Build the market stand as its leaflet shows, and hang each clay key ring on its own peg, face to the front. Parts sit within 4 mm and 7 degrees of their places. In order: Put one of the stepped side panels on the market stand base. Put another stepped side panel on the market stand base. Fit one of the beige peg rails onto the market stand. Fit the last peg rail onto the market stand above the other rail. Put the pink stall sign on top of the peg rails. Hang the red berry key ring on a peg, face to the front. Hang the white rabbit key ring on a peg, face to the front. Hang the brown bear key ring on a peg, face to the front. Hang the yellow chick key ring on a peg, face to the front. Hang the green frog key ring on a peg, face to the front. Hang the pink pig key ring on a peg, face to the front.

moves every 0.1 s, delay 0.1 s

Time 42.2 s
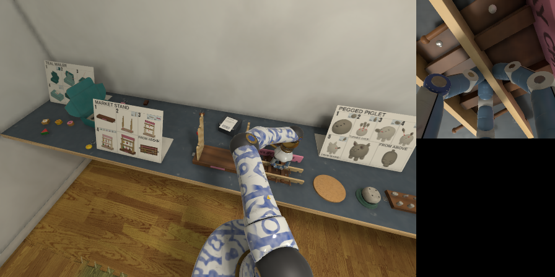C548 R593704384500600500596500527005t500493646i514508646m493504645e529614343 E502548

Rt500522485i470482477m526485477
Rt500523484i467480473m529483473
Rt500526480i464479468m531481468
Rt500527479i463478466m533480466
R500498500
R500488499
R498476496
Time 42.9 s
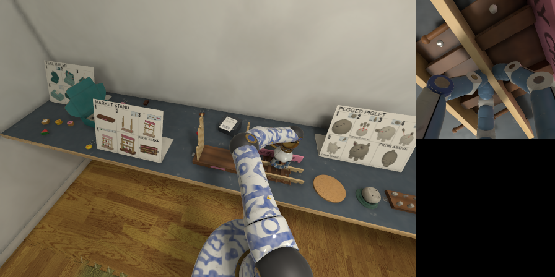C548 R593704384500600500596500527002t500496644i514508646m495504645e529614343 E502548

R494469486t500524482i465479471m530482471
R489468476t500522485i469481475m527484475e478476494
R482473468t500524482i466479471m530482471e471477491
R476477463t500527479i463477466m532480466e465476487
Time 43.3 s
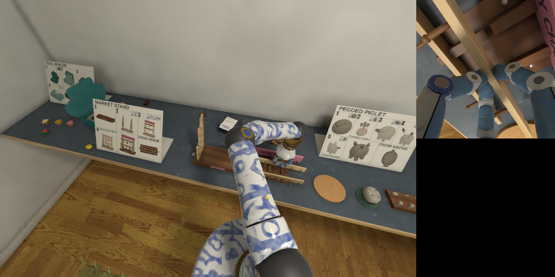C548 R591691378500600501596500527002t500496644i514509646m495504645e522604341 E502548

R470479465e463478484
R465480470e462480481
R460481476e462481478
R456481483e462483475
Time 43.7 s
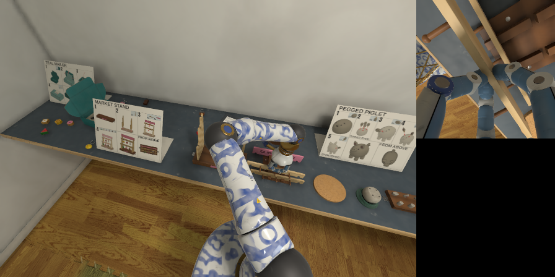C548 R578681364500600502596499527002t500496644i514509646m495504645e506593334 E502548

R454482491e463487473
R453484497e465490472
R452485504e469494473
R452487509e474496475
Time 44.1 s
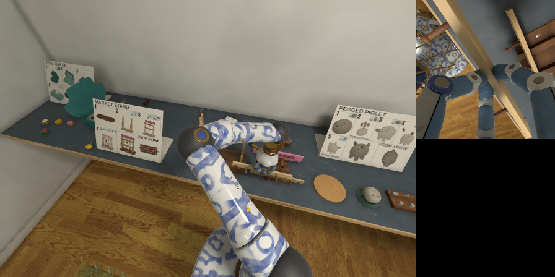C548 R558674359500600502596499527002t500496644i514509646m495504645e489587322 E502548

R453488514499500501500e479497478
R455489518e483500482
R456490522t500525481i465478469m531482469e487502486
R458491525m531481468e491503491
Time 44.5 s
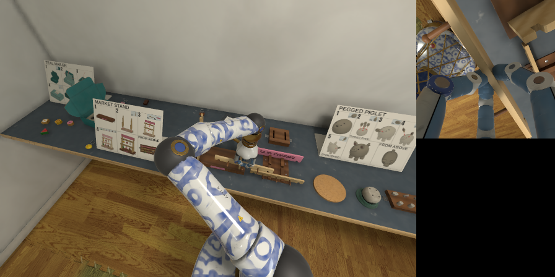C548 R537668365500600501596500527002t500496644i514509646m495504645e478586311 E502548

R460492527t500527479i463477466m533481466e494505496
R463494529e498506501
R471498530e503508508
R482501530e507509513
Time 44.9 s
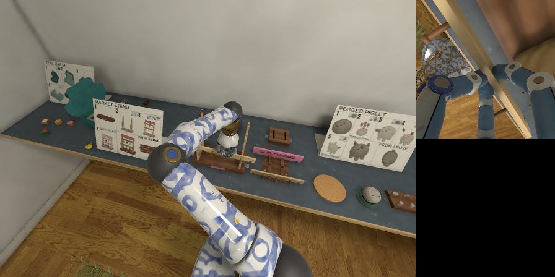C548 R518665377500600500596500527002t500496644i514509646m495504645e475588309 E502548

R492505526
R499507521
R502504512
hold
